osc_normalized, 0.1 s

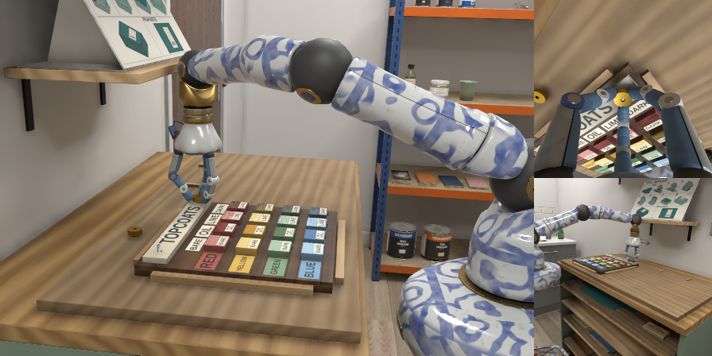R 613 -231 64, -1 1 -100, -95 -32 0, 22, tips 0 -19 146, 17 9 146, -16 10 146. Base. Camera 339 812 418, 12 -95 -28, -99 -14 3

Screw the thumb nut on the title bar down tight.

[0.000, -0.001, 0.007, -0.001, 0.000, 0.290, 0.66, 0.000, 0.000, 0.000, 0.001, 0.007, 0.001, -0.001, 0.007, 0.001, 0.000, 0.000, 0.000]
